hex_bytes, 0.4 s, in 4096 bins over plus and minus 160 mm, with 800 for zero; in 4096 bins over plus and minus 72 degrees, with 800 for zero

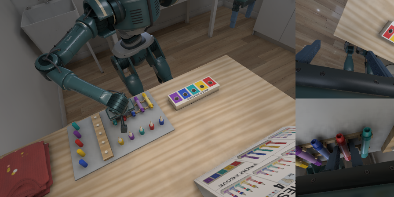R -209 612 454, -21 87 45, -90 1 -43, 24. L 373 396 767, 0 100 0, -78 0 -62, 110. Base. Camera 640, -11 75 65, 99 14 0

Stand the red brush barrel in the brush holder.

801804804800800800EBA800800800800800800000800800800
